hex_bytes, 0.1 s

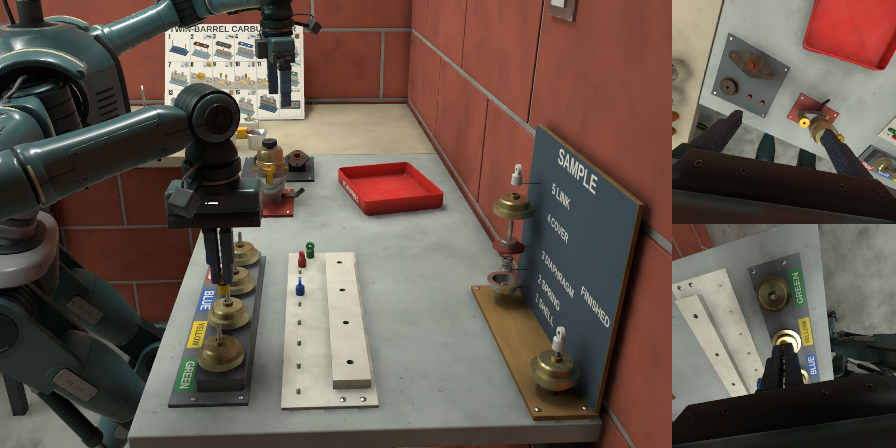R -146 391 718, 1 100 1, -100 1 -3, 4. L -119 299 1333, 0 100 0, 30 0 -96, 110. Base. Camera 504, 0 41 91, 100 0 0

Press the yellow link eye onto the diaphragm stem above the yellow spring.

7BF800800800800800FFF800800800800800800000800800800
